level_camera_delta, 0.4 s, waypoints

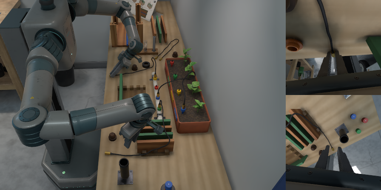R -52 834 615, -20 97 16, -64 0 -77, 28. L -206 1038 1319, -63 76 -14, 21 0 -98, 15. Base. Camera 1055, 0 68 73, 100 0 0

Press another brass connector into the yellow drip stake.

R500500500 L553363459506511459485 B500500500
